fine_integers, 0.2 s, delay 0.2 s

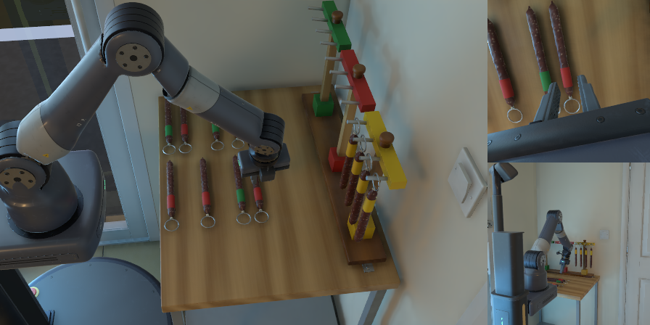R 555 62 90, 3 28 -96, 99 10 6, 29. Base. Camera 412 -746 1078, 8 65 -75, 99 -11 1
55512,6202,8968,-19735,-21960,-3408,2916,0,0,0

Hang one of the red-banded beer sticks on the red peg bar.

54901,6783,6321,-20325,-20292,-3586,2916,3,0,0
